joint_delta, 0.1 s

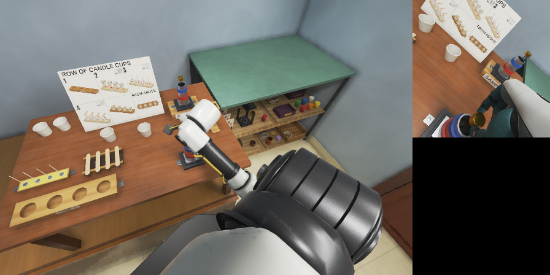R joints -1 20 129 6 -92 26, 402 -315 178, 1 1 -100, 95 -30 0, 9, tips 15 29 124, 15 64 125, 7 44 64, -10 41 57, -22 41 51. Torso joints 445. Base. Head -45 52. Camera 44 -58 721, 44 -43 -79, -70 -71 0

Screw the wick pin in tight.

R562348438240433589491t502511497i501490497m500501499r500501499l500500500 B500500500
